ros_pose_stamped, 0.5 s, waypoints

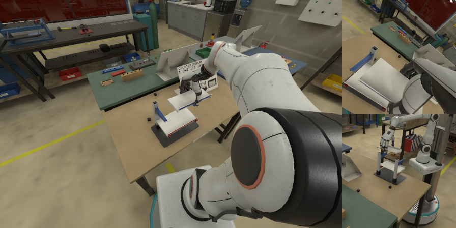R 503 -70 294, -11 -5 -99, 92 39 -12, 88, tips 21 11 177, 30 121 177, 6 119 178, -18 122 173, -40 124 155. Base. Head -11 49. Camera 17 141 756, 64 -13 -76, -20 -98 0
pose: {position: {x: 0.5026, y: -0.0700, z: 0.2936}, orientation: {x: -0.552, y: -0.832, z: 0.050, w: 0.030}}
gripper: {position: 0.0881}
thumb: {thumb_x: 0.0213, thumb_y: 0.0105, thumb_z: 0.1767}
index: {index_x: 0.0299, index_y: 0.1208, index_z: 0.1775}
middle: {middle_x: 0.0058, middle_y: 0.1190, middle_z: 0.1775}
ring: {ring_x: -0.0177, ring_y: 0.1220, ring_z: 0.1727}
little: {little_x: -0.0397, little_y: 0.1243, little_z: 0.1547}
base: {forward: 0.0000, left: 0.0000, turn_left: 0.000}
head: {pan: -0.198, tilt: 0.860}

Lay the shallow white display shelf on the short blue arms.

pose: {position: {x: 0.4999, y: 0.0031, z: 0.2726}, orientation: {x: -0.546, y: -0.835, z: 0.054, w: 0.034}}
gripper: {position: 0.0728}
thumb: {thumb_x: 0.0214, thumb_y: 0.0215, thumb_z: 0.1767}
index: {index_x: 0.0299, index_y: 0.1156, index_z: 0.1776}
middle: {middle_x: 0.0058, middle_y: 0.1189, middle_z: 0.1770}
ring: {ring_x: -0.0177, ring_y: 0.1207, ring_z: 0.1726}
little: {little_x: -0.0388, little_y: 0.1238, little_z: 0.1552}
base: {forward: 0.0000, left: 0.0001, turn_left: 0.000}
